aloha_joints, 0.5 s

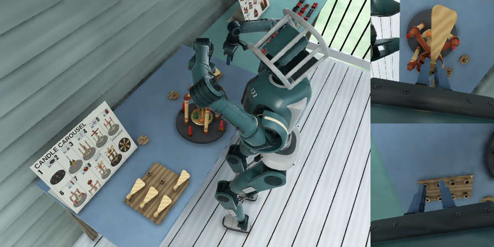R joints 97 95 -91 130 94 -96 44, 297 -382 183, 0 0 -100, 15 99 0, 28. L joints 135 13 -108 99 -46 77 150, 360 -13 327, -1 -5 -100, 97 -24 0, 11. Torso joints 407. Base. Camera 120 934 1249, 20 -59 -78, -95 -32 0
[2.358, 0.229, -1.887, 1.732, -0.799, 1.347, 2.626, 0.10, 1.698, 1.656, -1.582, 2.277, 1.636, -1.668, 0.771, 0.25, 0.407, 0.000, 0.000, 0.000]

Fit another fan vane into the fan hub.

[2.353, 0.218, -1.925, 1.762, -0.815, 1.306, 2.631, 0.00, 1.697, 1.655, -1.582, 2.277, 1.636, -1.668, 0.772, 0.25, 0.407, 0.000, 0.000, 0.000]
